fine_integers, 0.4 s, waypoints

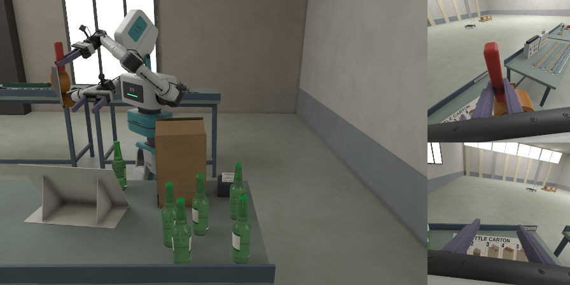R 500 152 1207, 80 55 -24, 57 -82 0, 88. L 511 -38 1399, 90 1 -43, 4 -100 6, 22. Base. Camera 1142 1621 1592, -67 -66 -34, -70 71 1
49998,15231,120666,-21216,-6602,-16537,8791,51061,-3755,139859,26371,1026,16578,2182,0,0,0

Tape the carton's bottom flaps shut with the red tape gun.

49936,15184,120700,-21201,-6604,-16539,8791,50960,-3762,139956,26331,1060,16596,0,-968,-138,2568
